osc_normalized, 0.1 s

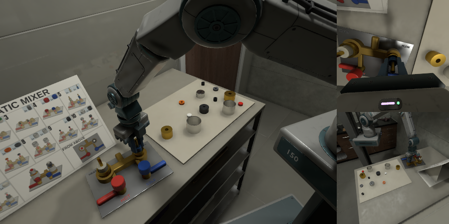R 535 -338 64, 1 0 -100, -83 -56 0, 22. Base. Camera 542 142 571, -21 -76 -62, -94 32 -8

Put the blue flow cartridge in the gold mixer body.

[0.000, 0.000, -0.003, 0.000, 0.000, 0.000, 0.34, 0.000, 0.000, 0.000]
